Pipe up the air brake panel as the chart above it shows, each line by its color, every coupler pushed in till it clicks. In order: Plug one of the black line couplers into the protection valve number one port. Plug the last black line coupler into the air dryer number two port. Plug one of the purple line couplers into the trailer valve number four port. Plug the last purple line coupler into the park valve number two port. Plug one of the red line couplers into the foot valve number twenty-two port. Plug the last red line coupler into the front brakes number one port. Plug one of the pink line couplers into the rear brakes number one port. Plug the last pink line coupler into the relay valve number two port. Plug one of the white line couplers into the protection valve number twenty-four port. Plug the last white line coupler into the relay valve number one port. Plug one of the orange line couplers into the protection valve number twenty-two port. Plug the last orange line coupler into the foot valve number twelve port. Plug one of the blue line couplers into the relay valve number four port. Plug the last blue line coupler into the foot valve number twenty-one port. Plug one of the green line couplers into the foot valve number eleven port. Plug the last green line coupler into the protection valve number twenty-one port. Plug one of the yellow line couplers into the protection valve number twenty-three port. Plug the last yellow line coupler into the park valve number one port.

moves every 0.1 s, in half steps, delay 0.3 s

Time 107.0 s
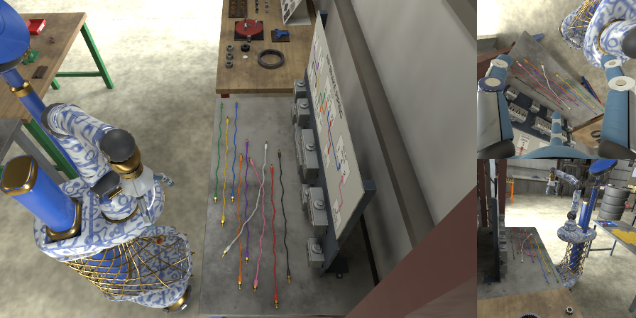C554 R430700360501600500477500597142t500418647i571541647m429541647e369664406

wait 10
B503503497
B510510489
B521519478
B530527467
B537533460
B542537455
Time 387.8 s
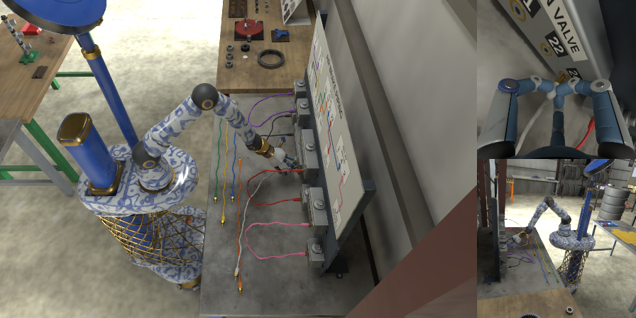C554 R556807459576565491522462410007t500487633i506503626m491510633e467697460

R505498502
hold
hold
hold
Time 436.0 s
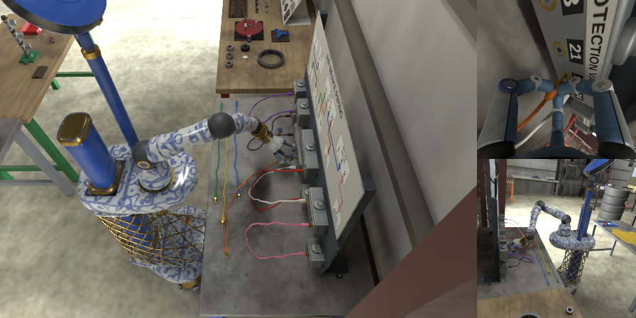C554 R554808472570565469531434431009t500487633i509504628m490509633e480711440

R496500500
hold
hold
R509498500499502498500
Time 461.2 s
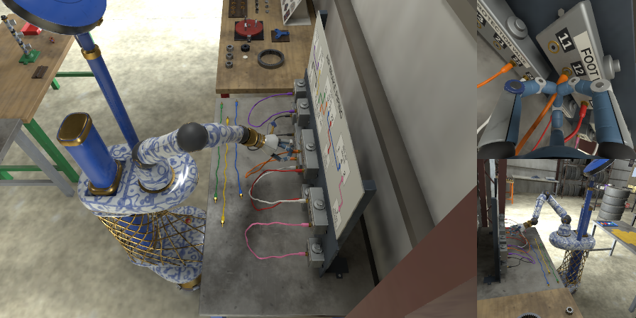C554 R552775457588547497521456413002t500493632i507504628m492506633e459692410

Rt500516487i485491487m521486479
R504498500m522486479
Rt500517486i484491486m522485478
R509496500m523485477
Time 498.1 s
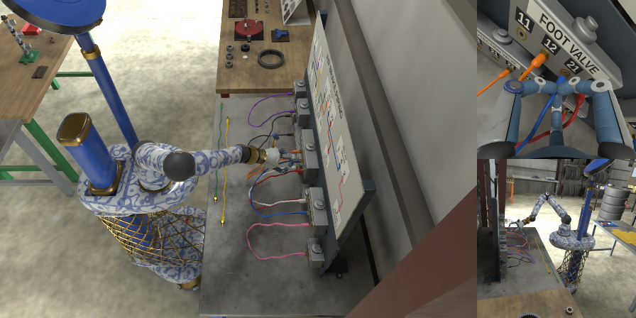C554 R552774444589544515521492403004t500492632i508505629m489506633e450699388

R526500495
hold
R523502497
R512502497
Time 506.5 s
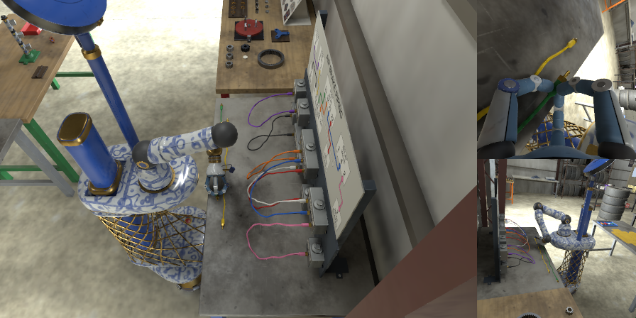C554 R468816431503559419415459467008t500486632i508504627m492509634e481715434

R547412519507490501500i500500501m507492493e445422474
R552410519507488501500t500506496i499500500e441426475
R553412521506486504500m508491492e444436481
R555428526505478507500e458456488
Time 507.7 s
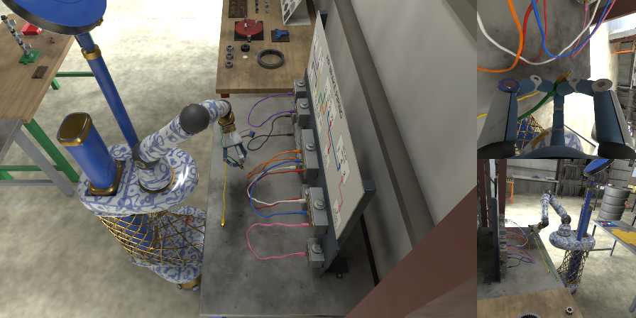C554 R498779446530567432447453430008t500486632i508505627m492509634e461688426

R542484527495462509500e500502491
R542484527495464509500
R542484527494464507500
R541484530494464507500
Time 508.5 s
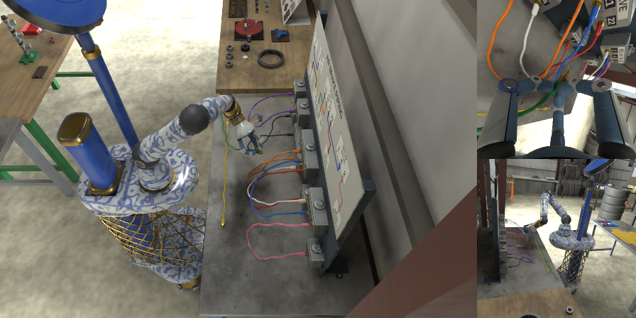C554 R517772458553567448492443418008t500486633i508505627m491509634e460687425

R542484527492464506500e504506485
R544484527493464505500e503504486
R544488527493466503500e503506488
R552504519494474502500e517520493
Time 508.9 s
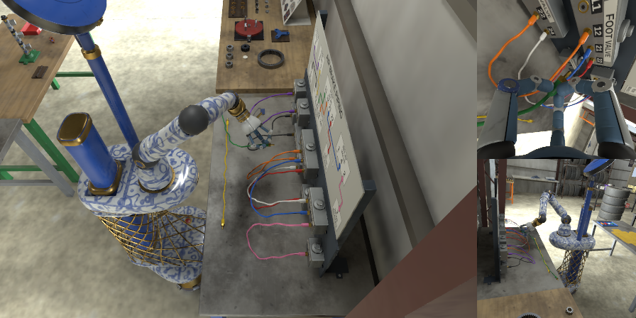C554 R528768465562568461519438424008t500486633i508505628m491509634e461688423

R561522510496486502500
R561530504500494500500
R552530499
R540526498
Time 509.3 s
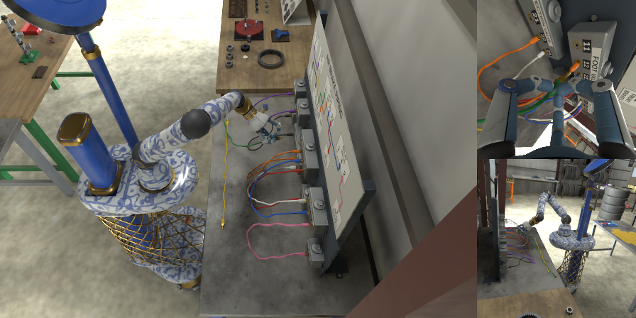C554 R538768469567568469534436431008t500486633i508505628m491509634e464692422

R532520499
R518512501
Rt500505497i502500501m506493494
hold
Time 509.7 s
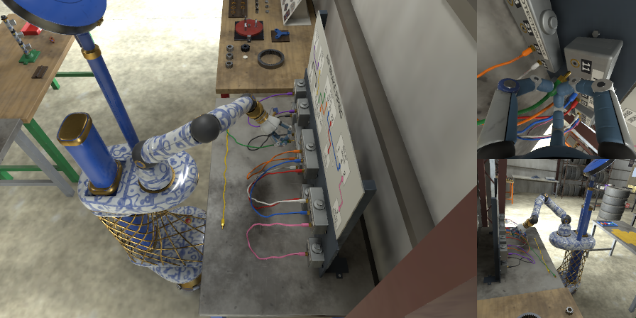C554 R549774469567568470535436432008t500486633i508505628m491509634e470698423

hold
R511496500501502502500i501500501m505493495
R520492500501504502500
R517496499
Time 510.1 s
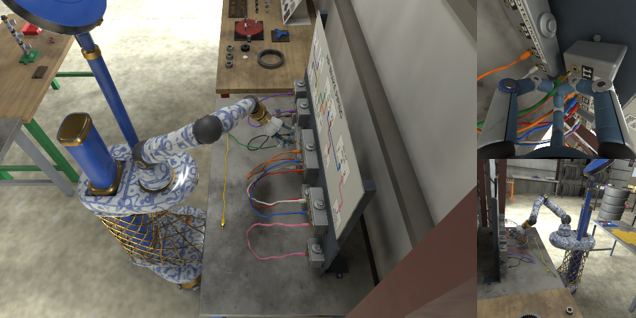C554 R550775469568568471534436432009t500486633i509504628m492509634e470699424

R509502496
R506504493
R508502492
R507500497
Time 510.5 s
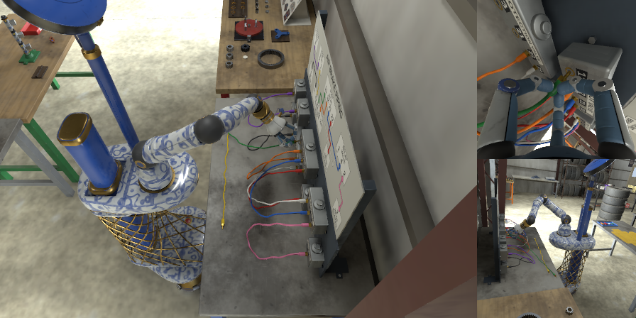C554 R553774469566568470534436431009t500486633i509504628m492509634e471700424

R507498501i499501500
R508498503499500498500i498500500m507493494e506508499
R508496503498498496500t500506496m508493493
R508496503500496491500t500507496i498499499m509493493
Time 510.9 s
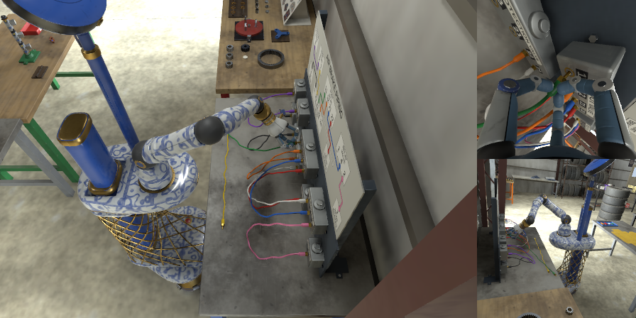C554 R554775468566568470534436431009t500486633i509504628m491509634e471700424

R506496504500494489500
hold
Ri500500501
R504498500501500497500
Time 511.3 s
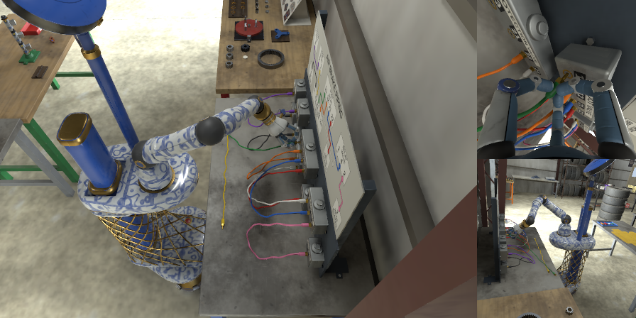C554 R555774469570565471532434432008t500486633i507504627m491509634e472701423

hold
hold
R493498499500502504500
R482500499500504509500
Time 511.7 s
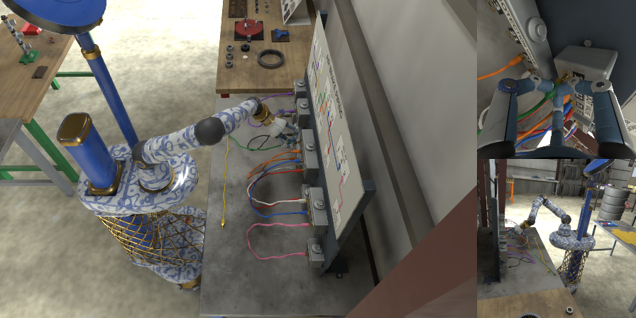C554 R555774469571564471532434432008t500486633i507504627m491509634e471700423

R478502499500504509500t500505497i501500501m507493494
R478500499501502506500t500504497i502501502m506494495
R487500499500502504500
Ri501501501
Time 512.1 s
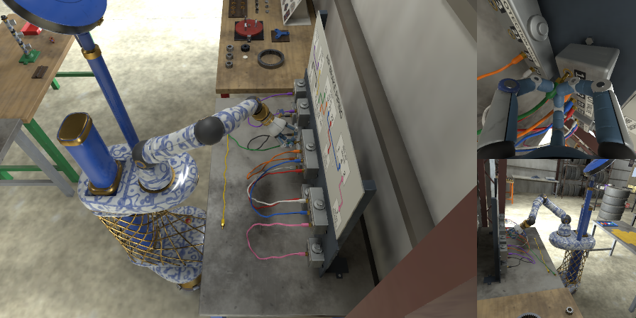C554 R552774469568567470533435431008t500486633i508504627m492510634e471699424

hold
hold
hold
R509500500501506502500
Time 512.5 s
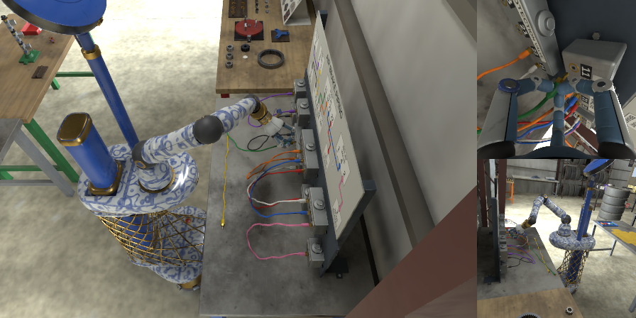C554 R550774469566568469534436431009t500486633i509505628m492510634e470699424

R518500501501510502500
R520500500501510502500
R515498500500510500500
R510500498
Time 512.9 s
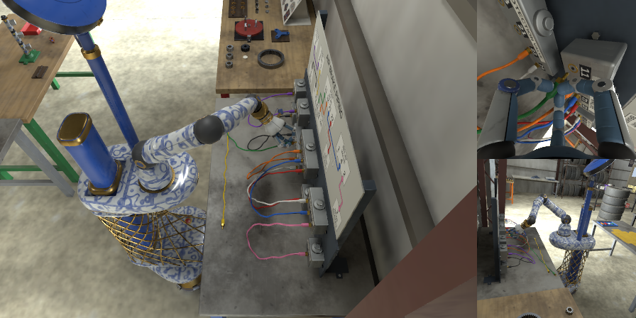C554 R552775468564569467531437429009t500486633i509505628m492510634e472700425

R507504495
R508504492
R508504492
R507502497
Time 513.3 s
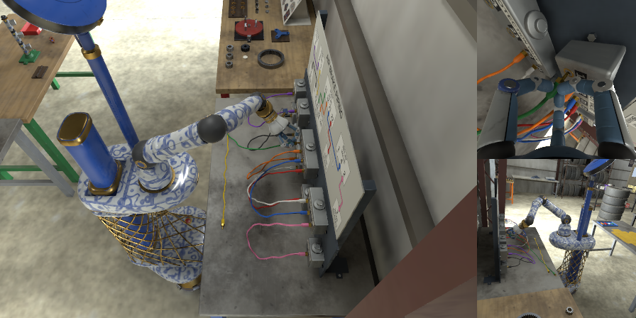C554 R554775468563569464529437428009t500486633i509505628m492510634e473702427

R506498499
R506496504499498498500t500506497i500500501m505493495
R505494507498496496500t500506496m506493494
R505494507499494494500t500507496i499499500m507492494
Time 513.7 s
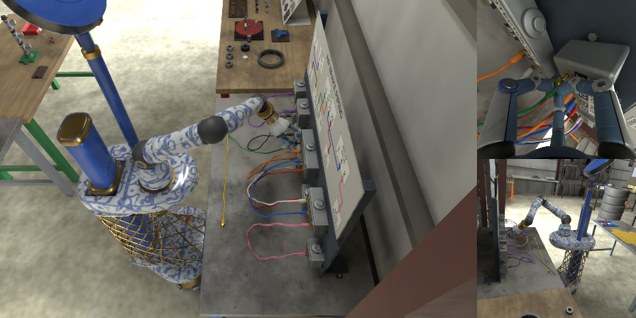C554 R555775467563569464529437428008t500486633i508504627m492510634e474702427

R502494506500492491500
R503496503501494493500
R503498503i500500501
hold
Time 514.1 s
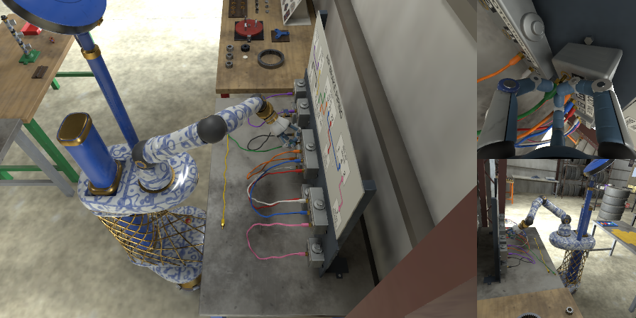C554 R556774468567566466529435430008t500486633i508504627m492510634e473701426

hold
R503498501
R503498501498498496500t500509494i498499499m509490491
R503498501498496490500t500510493i495498497m512489489
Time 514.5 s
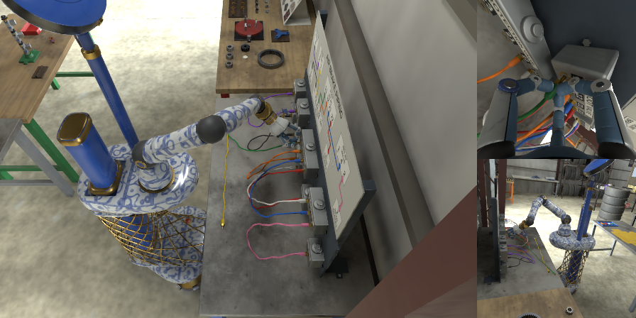C554 R556774468568565467529435430007t500486633i507504628m492510634e473701426

R504498500498494486500t500511493
R507498501499492483500i497498498m512489488e499502492
R508496503499492483500i499499500m512488488
R508498503500494485500i500500501
R508498503499494487500
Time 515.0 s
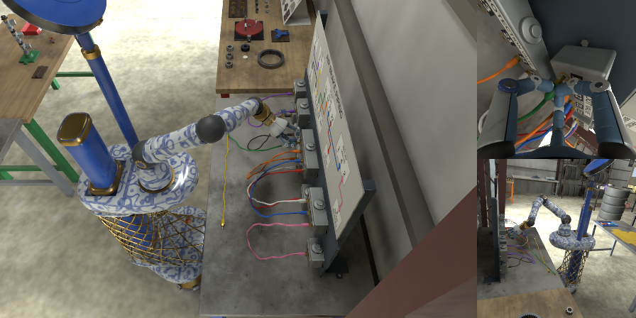C554 R556774468574560468526432432005t500486633i505503625m492510634e472701426

R507498501499496492500
hold
hold
R507498501500498496500t500512491m513487486
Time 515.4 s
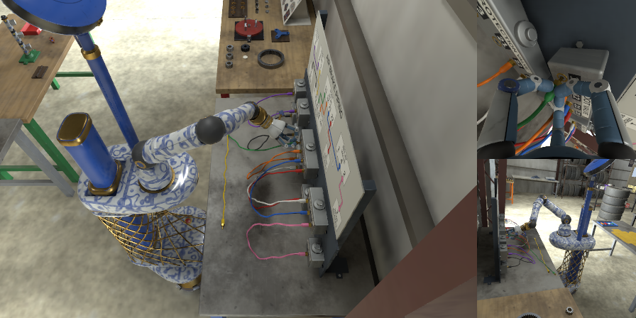C554 R557774469580552471522429433006t500486633i505503625m492510634e472701425

R508498503500496491500m514486486
R510498502500496491500i499499501m514486485
R508498503500496491500
R507498501499496494500
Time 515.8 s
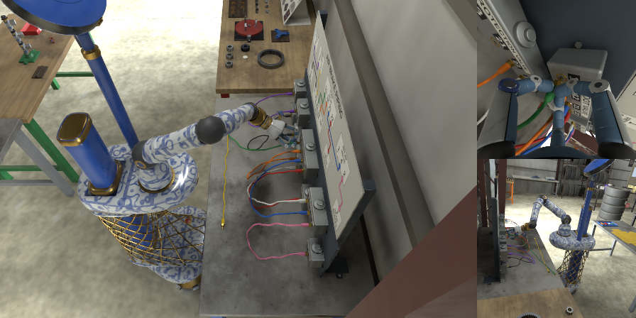C554 R557774469582550472521428433006t500486633i505503625m492510634e472701425

R507498501
hold
Ri499499502m514485485
R505498502t500510493m511490489
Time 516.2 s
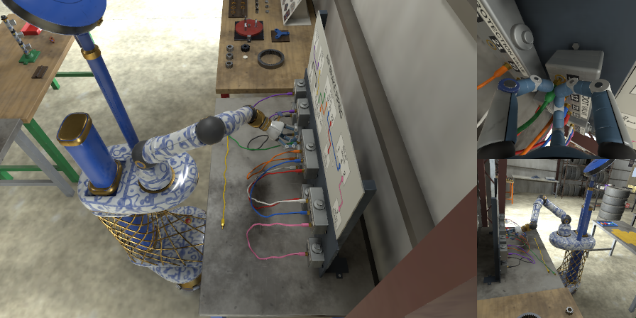C554 R558774469584546473519427434006t500486633i505503625m492510634e472701425

R501500502501498497500t500503498i500500501m504496497
R496500502500496496500t500499500i501500500m499500500
R486504502498494496500t500498500i501501500m499501500
R477506501498494496500t500497500i502501500m498501500
R474506500501494497500t500497500i503502500m497501500
R478506501501496497500t500496500i506503502m494501499
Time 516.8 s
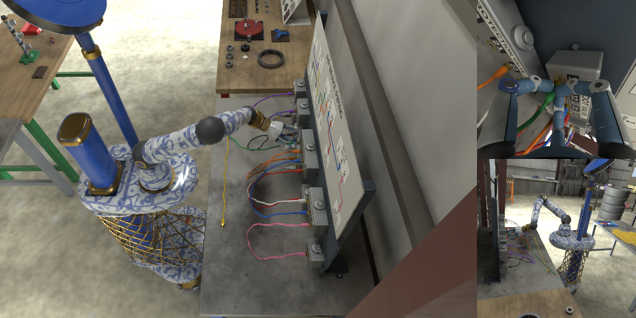C554 R557774469586545475519427434007t500485633i506503626m491511634e472701424

R487504501i507504504m493500498
Rt500499500i506504505m495499499
Ri505503504m498498499
Rt500504500i501501504m502496500
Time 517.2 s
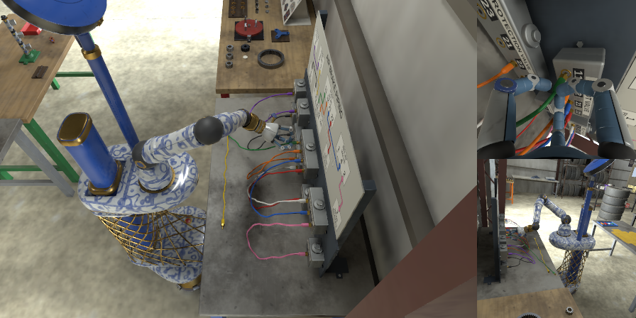C554 R552775469588543478520427435016t500481633i510505627m487512634e471700424

R500500500t500506500i498499502m504496500
Rt500506500i497498501m504497500
Rt500505500i495497500m505497500
Rt500505500i495497500m505497500
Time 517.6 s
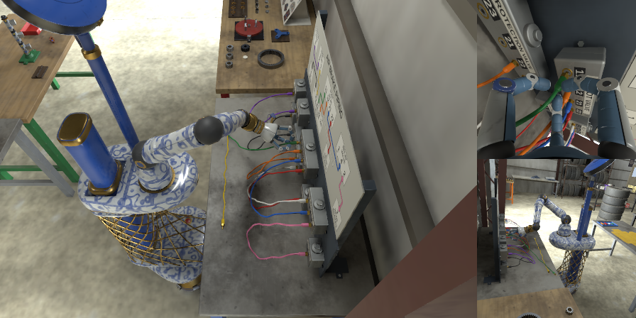C554 R552775469588543478519427435019t500483633i515509632m485509633e471700424

Rt500505500i500500499m505497500
Rt500505500m506497499
Rt500506499m502499498
Rt500502499i499500500m503499498
